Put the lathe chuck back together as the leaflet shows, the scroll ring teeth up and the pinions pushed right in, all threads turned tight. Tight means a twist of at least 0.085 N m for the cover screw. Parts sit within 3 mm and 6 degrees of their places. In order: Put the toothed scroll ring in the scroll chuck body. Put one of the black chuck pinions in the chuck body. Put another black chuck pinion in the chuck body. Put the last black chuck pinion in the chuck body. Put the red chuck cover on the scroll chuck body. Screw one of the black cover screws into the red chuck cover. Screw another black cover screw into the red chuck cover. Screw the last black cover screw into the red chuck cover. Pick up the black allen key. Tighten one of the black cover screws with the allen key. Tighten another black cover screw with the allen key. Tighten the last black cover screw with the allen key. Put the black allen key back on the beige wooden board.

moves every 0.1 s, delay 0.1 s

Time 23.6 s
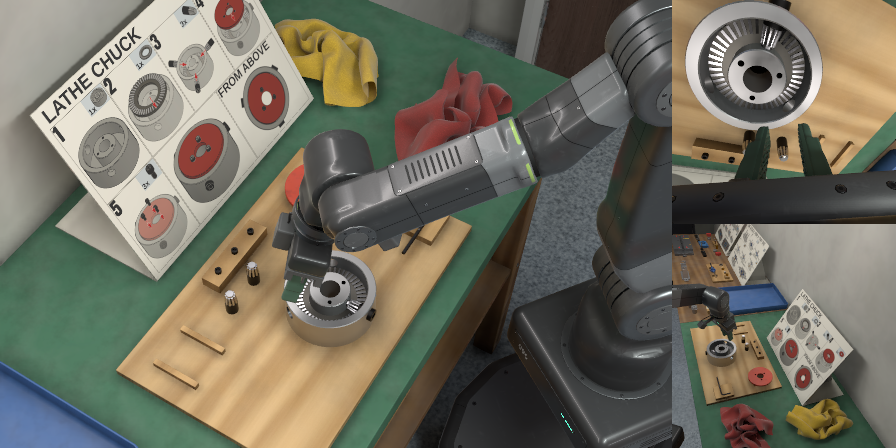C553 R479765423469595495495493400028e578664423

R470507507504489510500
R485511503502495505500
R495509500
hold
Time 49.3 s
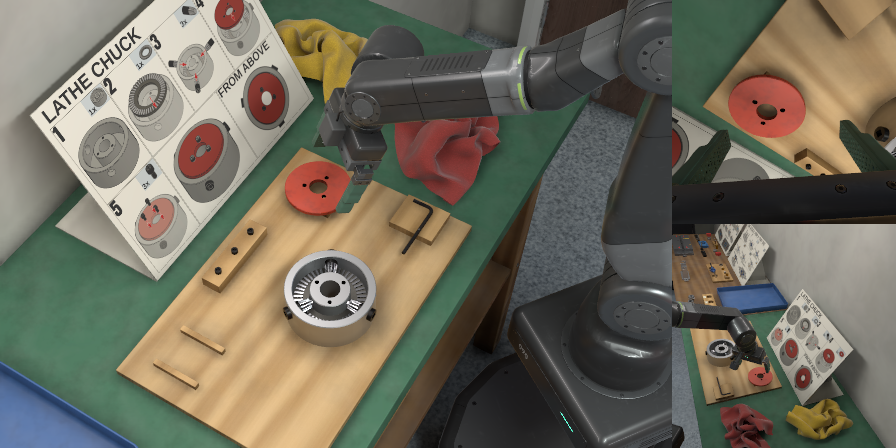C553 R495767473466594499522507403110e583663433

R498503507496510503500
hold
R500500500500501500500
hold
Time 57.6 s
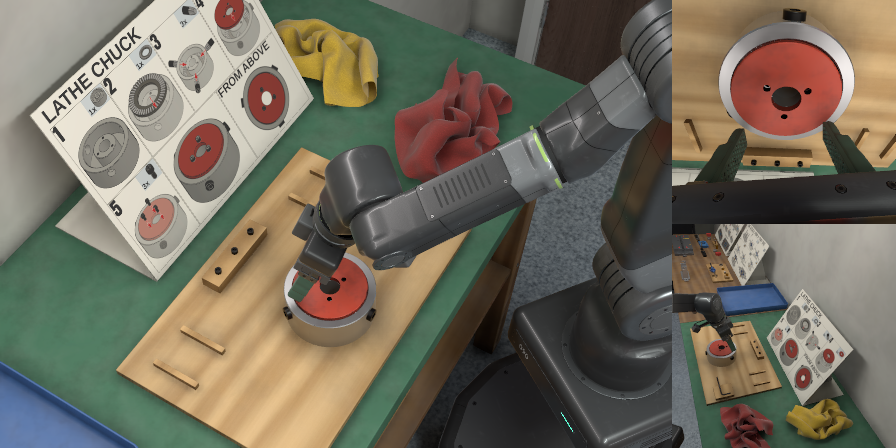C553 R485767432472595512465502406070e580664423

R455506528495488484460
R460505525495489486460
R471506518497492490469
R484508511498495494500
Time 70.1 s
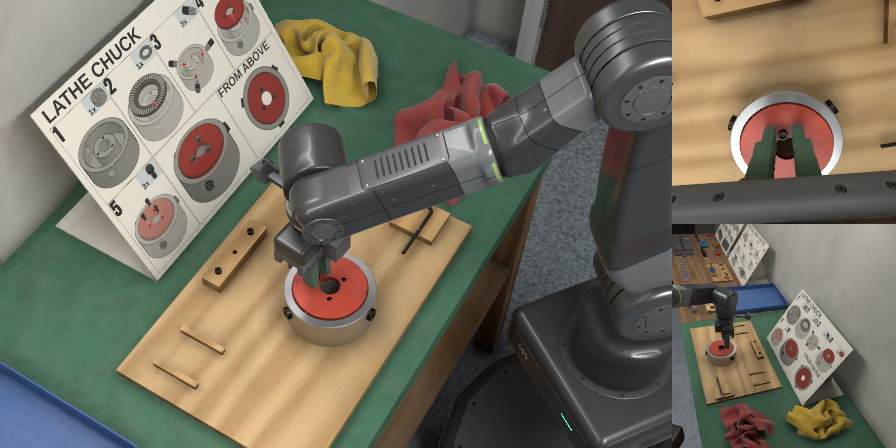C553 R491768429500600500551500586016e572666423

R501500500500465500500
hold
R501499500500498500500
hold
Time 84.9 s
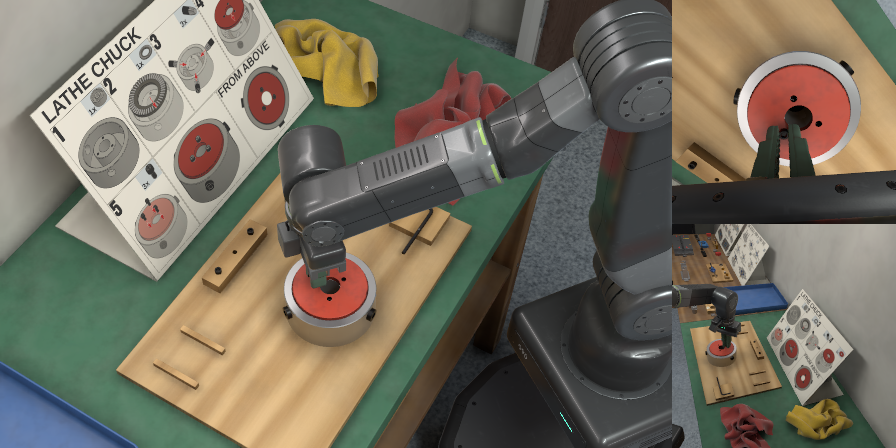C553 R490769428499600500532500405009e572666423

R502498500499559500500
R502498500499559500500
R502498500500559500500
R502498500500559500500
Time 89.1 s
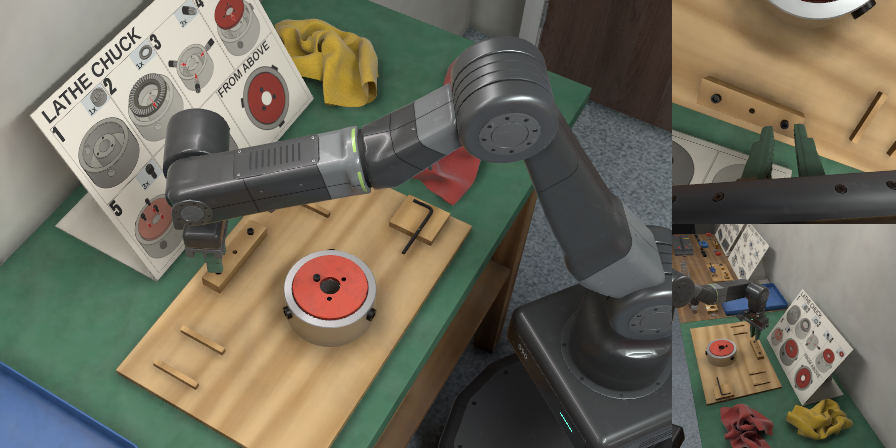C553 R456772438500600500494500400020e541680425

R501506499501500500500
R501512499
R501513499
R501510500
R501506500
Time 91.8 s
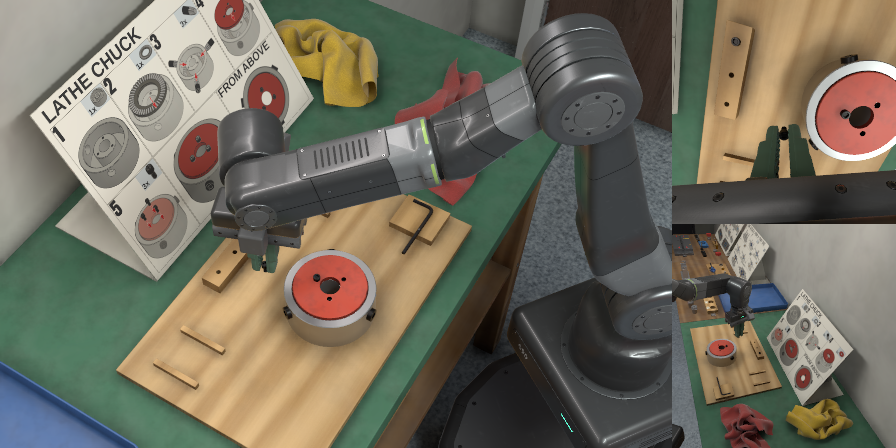C553 R473764430500600500598500481009e560670422

R522499491500451500500
R522499491500451500500
R522499491500451500500
R522499490500451500500
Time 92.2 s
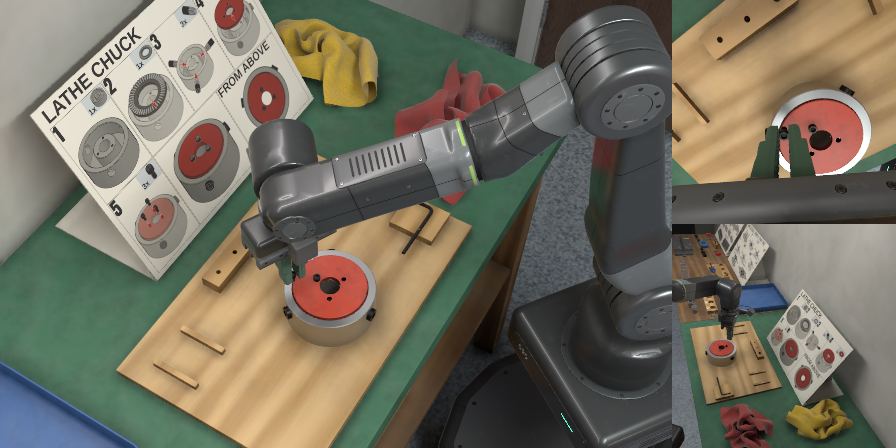C553 R483763426500600500585500552009e568667422

R521499491500453499500
R520500492500456499500
R514503494500468500500
R509505496499481500500
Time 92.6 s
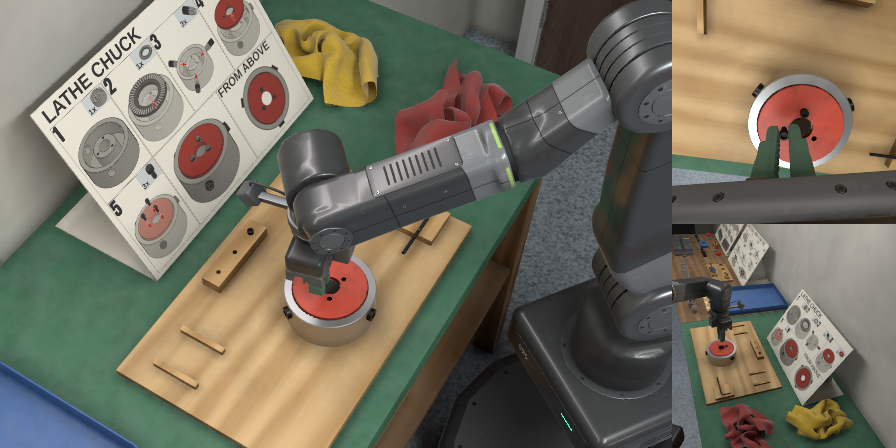C553 R492763422500600501530499595009e576665421

R504504498499490500500
hold
R501499500
R501499500
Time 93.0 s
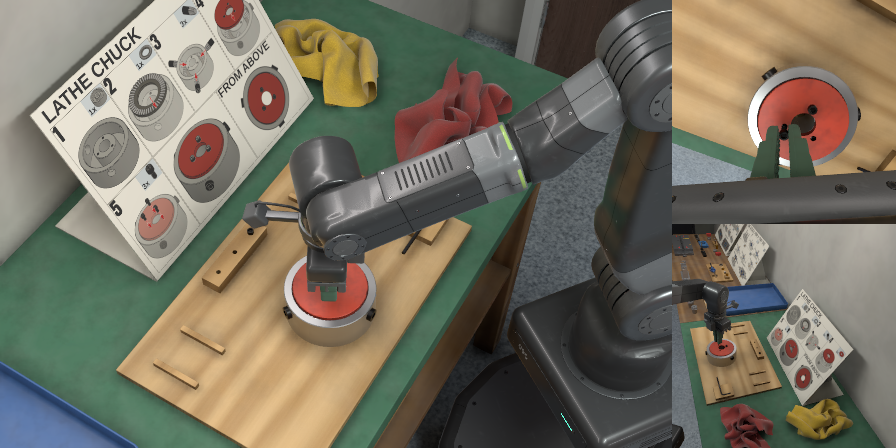C553 R495765420500600500503500600009e577664422

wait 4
R500500500
hold
hold
hold
R501501500
R500503501501500500500
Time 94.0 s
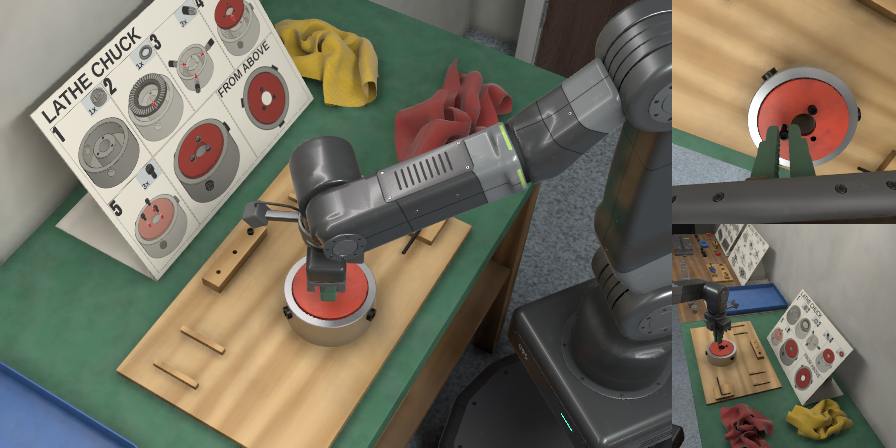C553 R495765421500600500504500600009e577664422

R500504501
R501504500
R501505500
R501507500
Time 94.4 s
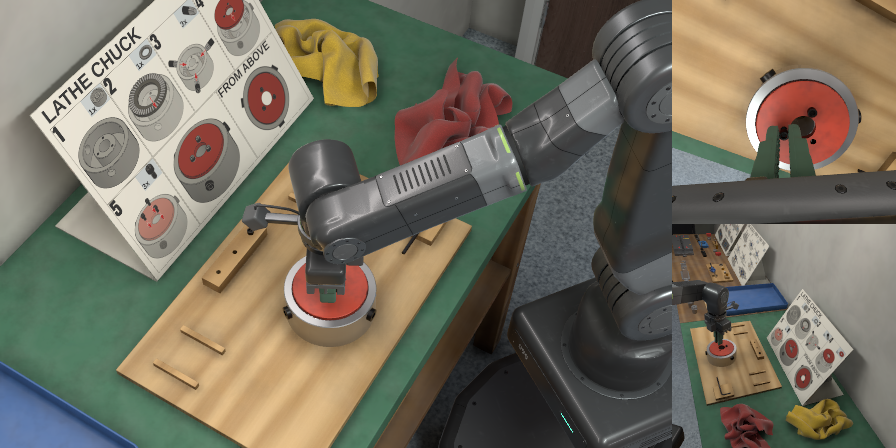C553 R494766421500600501504499600009e576664421

R501500500
hold
hold
hold
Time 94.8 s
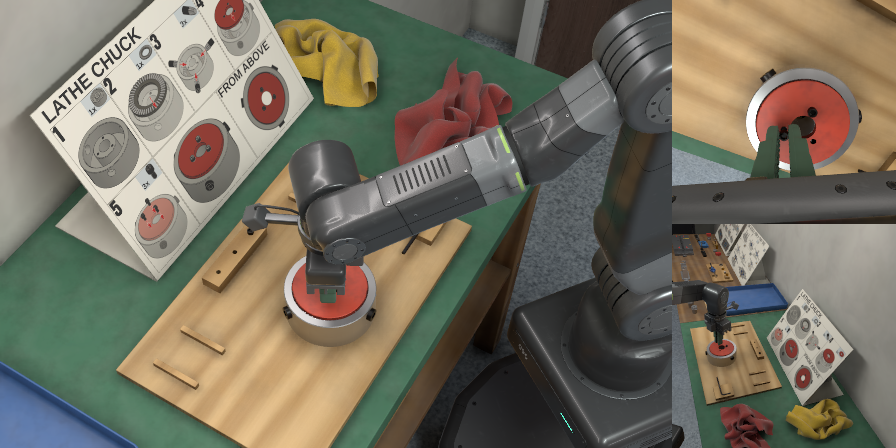C553 R494766421500600501504499600009e576665421

hold
hold
R501499499
R501498499
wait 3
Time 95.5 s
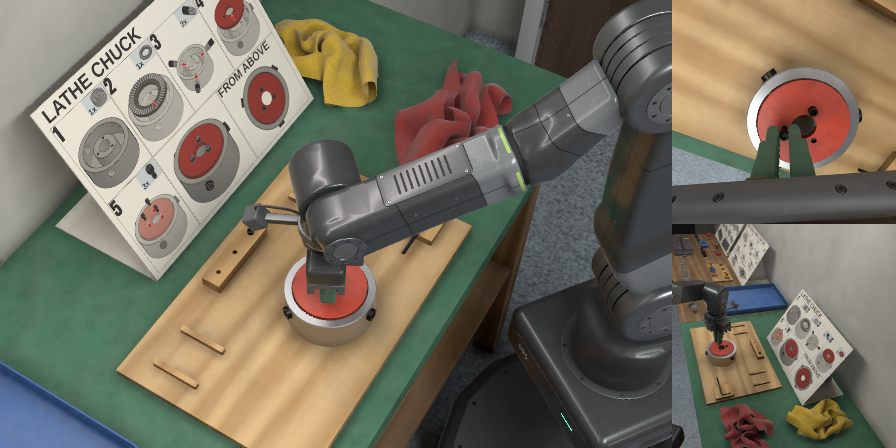C553 R495766421500600501504499600009e577664421

hold
R501500500
R501501500
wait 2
R500500500
R500501500
hold
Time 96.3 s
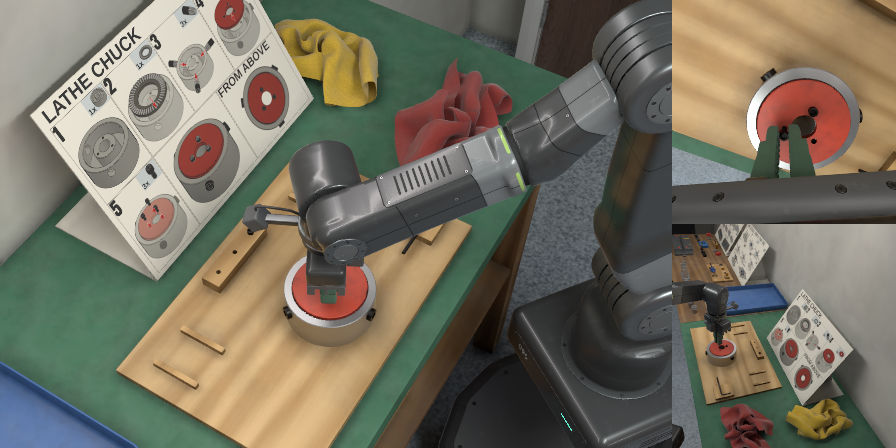C553 R494767421500600501504499600009e576665421

hold
R501500500
R501501500
hold
R501501500
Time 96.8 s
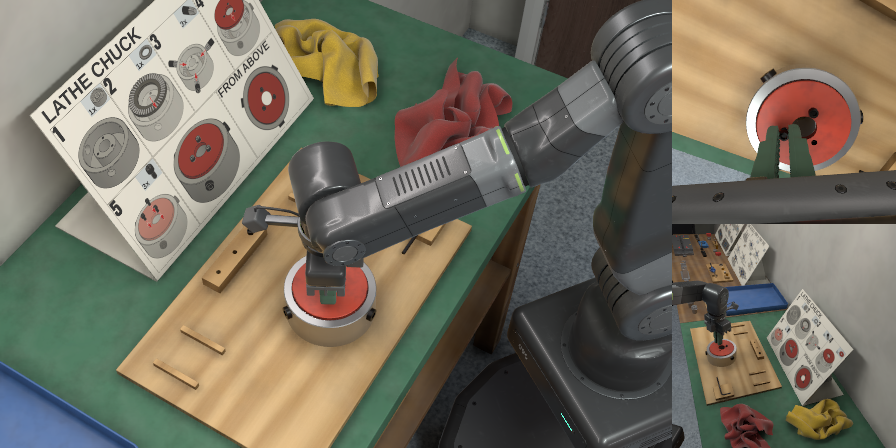C553 R494767421500600501504499600009e576665421

R501502500
R501503500
R501503500
hold
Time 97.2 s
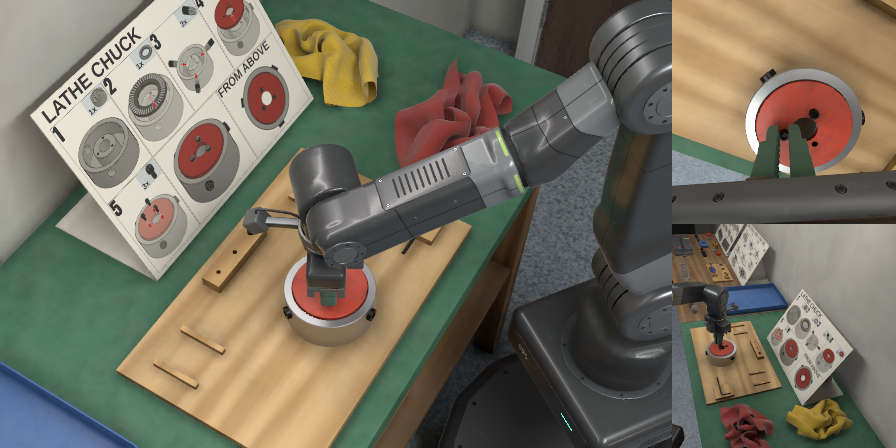C553 R495768421500600501504499600009e576665421

hold
R500501500500524500500
R500500500499549500500
R501500500499559500500
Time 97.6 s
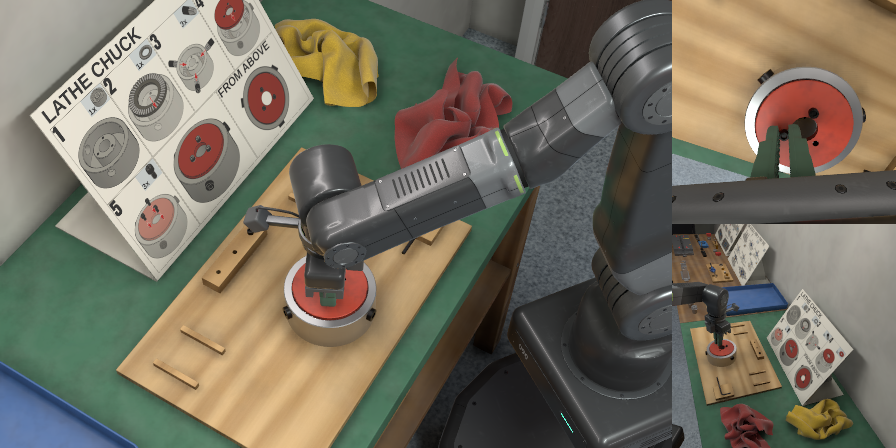C553 R495768421500600500517500599009e575665421

R501500500500560500500
R501500500500559500500
R501500500500559500500
R500500500500559500500
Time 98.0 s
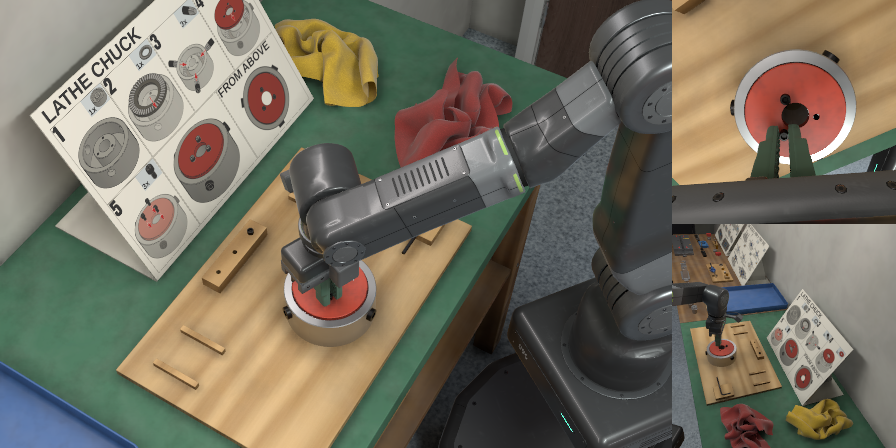C553 R495768421500600500581500558009e576665421

R500500500500559500500
R500500500500559500500
R500500500500559500500
R500500500500560500500
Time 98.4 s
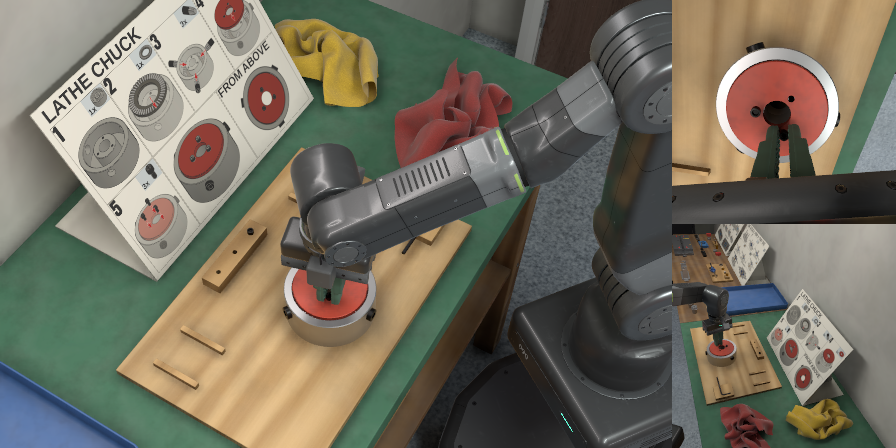C553 R495768421500600500593500463009e576665421

R500500500500560500500
R500500500500559500500
R500500500500559500500
R500500500499559500500
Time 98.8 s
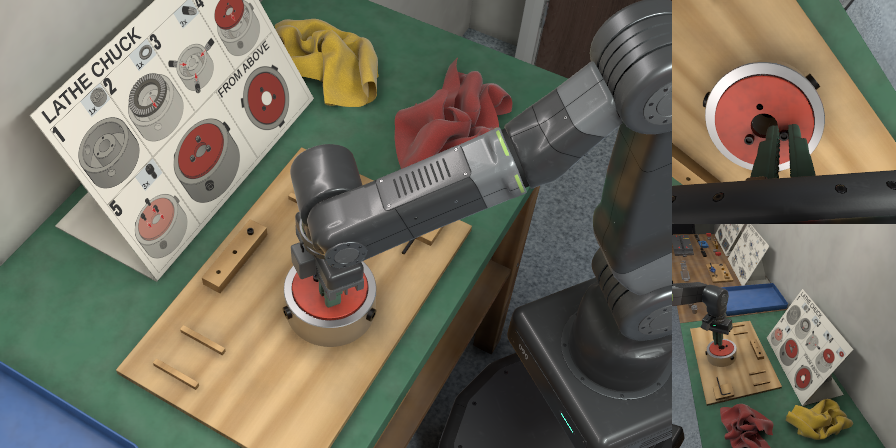C553 R495768421500600500539500408009e576665421

R500500500499559500500
R500500500500559500500
R500500500500559500500
R500500500500559500500
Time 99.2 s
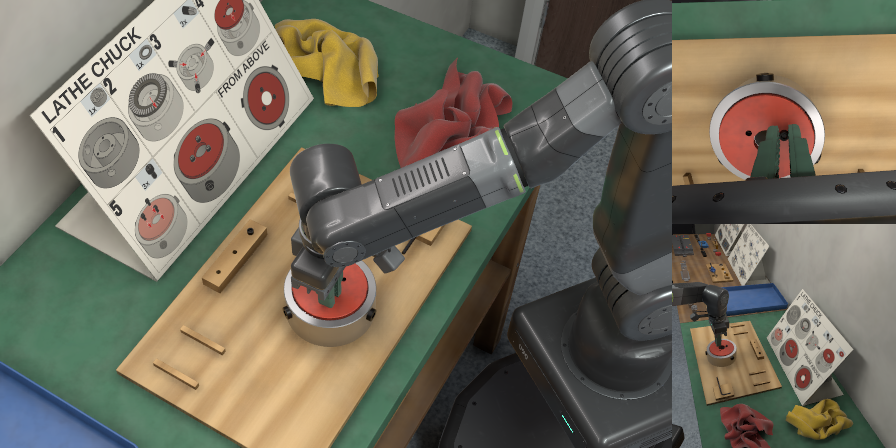C553 R495768420500600500453500412009e576665421

R500500500500560500500
R500500500500560500500
R500500500500559500500
R500500500500559500500
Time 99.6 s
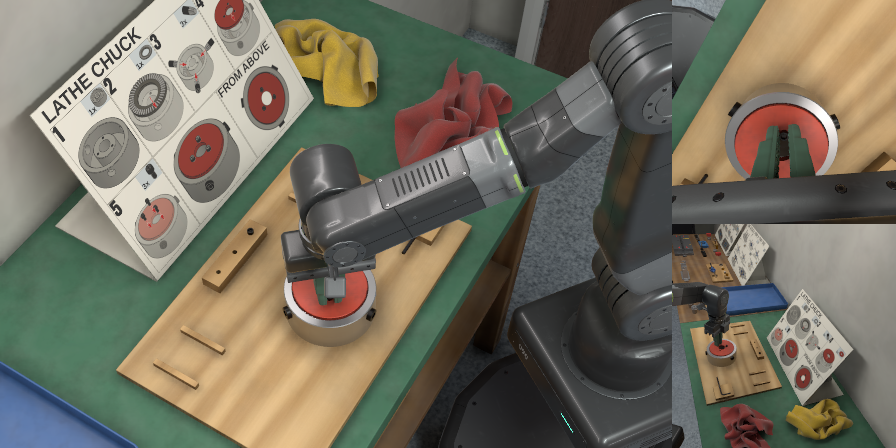C553 R495768420500600499400500492009e576665421

R500500500500559500500
R500500500500559500500
R500500500500555500510
R500500500500535500507
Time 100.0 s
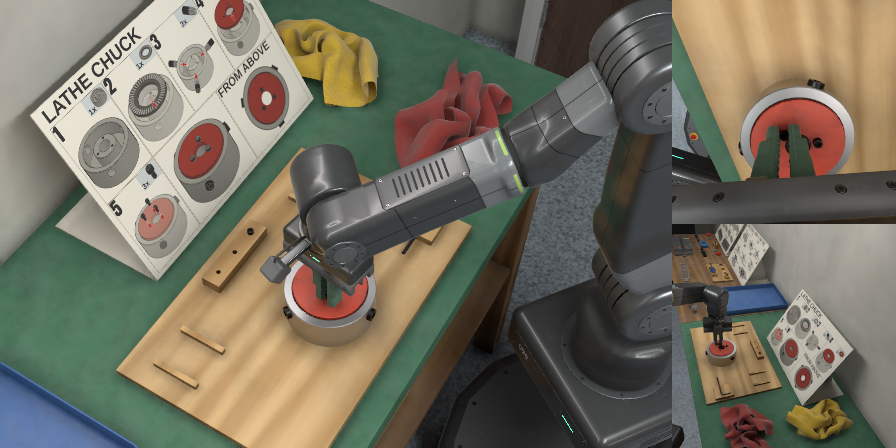C553 R495769420500600500431500572009e576665421

hold
hold
hold
R501499500500500500500
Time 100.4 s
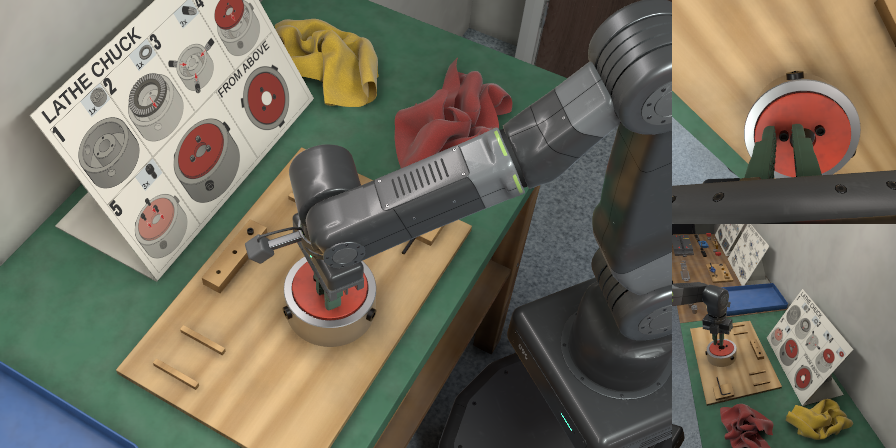C553 R494769420500600500456500590016e575665421

R501499500500496500500
R501499500500475500500
R501499501500453500500
R501499501500443500500
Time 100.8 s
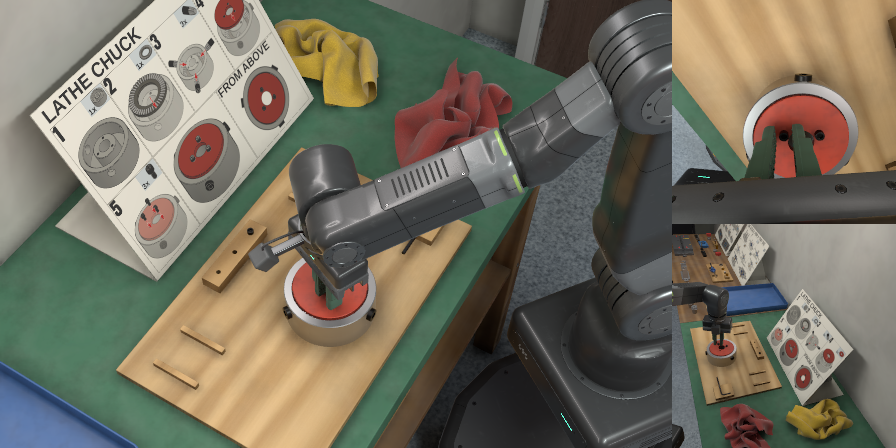C553 R495768420500600500435500576016e575665421

R501499500500441500500
R501499500500441500500
R501500500500441500500
R501500500500441500500
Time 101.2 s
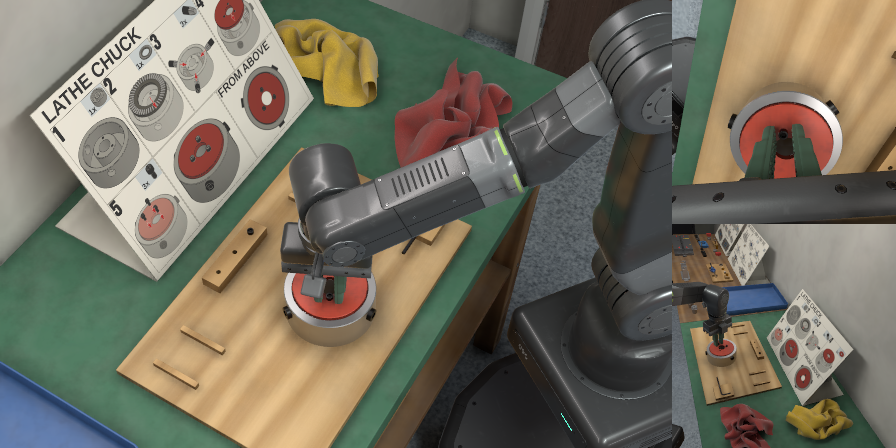C553 R495768421500600500400500509016e576665421

R501500500500441500500
R501499500500440500500
R501499500500440500500
R500499500500441500500
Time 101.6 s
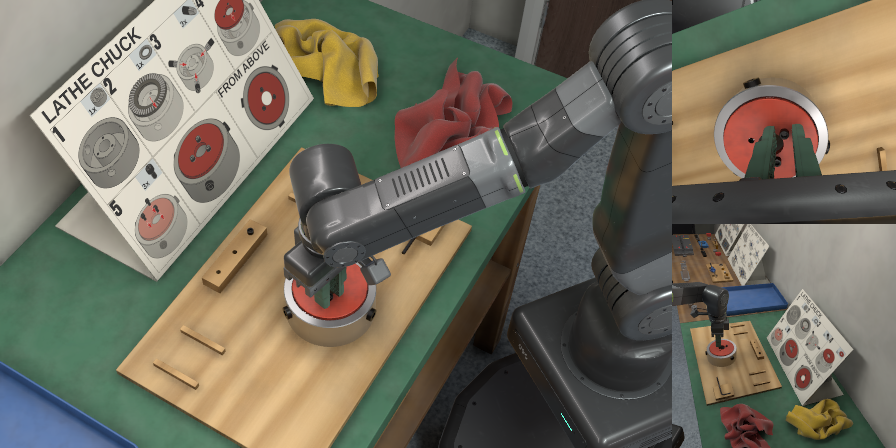C553 R495768421500600500439500421016e576665421

R500500500500441500500
R501500500500441500500
R501500500500441500500
R501499500500441500500
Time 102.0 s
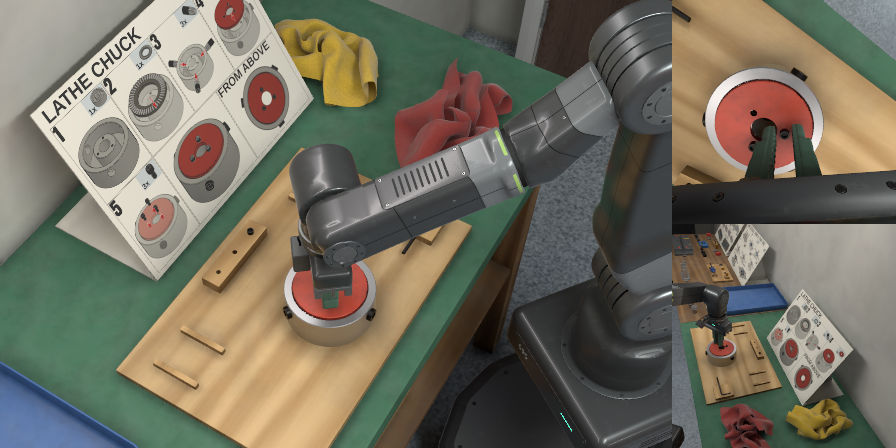C553 R495768421500600500523500403016e576665421

R501499500500441500500
R501500500500441500500
R500500500500441500500
R500500500500440500500
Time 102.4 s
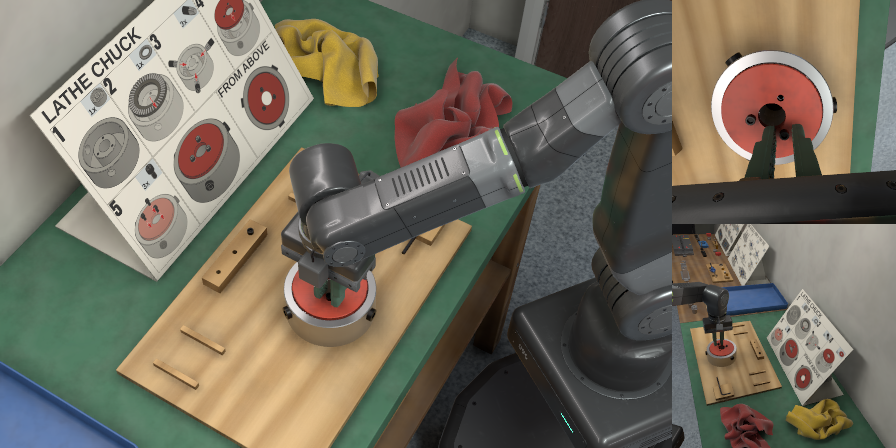C553 R495768421500600500585500447016e576665421

R501499500500440501500
R501499500500441501500
R501499500500441500500
R501500499500441500500
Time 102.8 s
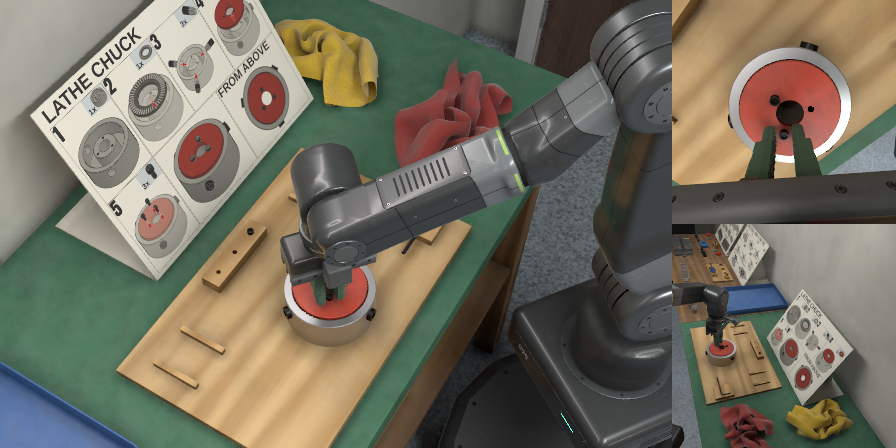C553 R495768421500600500590500544016e576665421

R501500500500441500500
R501499500500441500500
R500499500500445500484
R500500500500465500500
